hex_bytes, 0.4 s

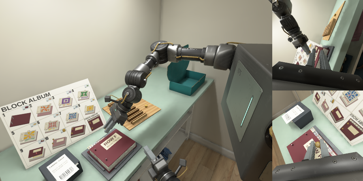R -168 512 536, -64 73 -25, -36 1 93, 17. L 19 548 431, -48 -5 87, 11 99 11, 14. Base. Camera 620, -2 50 87, 100 5 0

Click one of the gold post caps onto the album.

8F25B8A167967F6873FFF800800800800800800DE4800800800
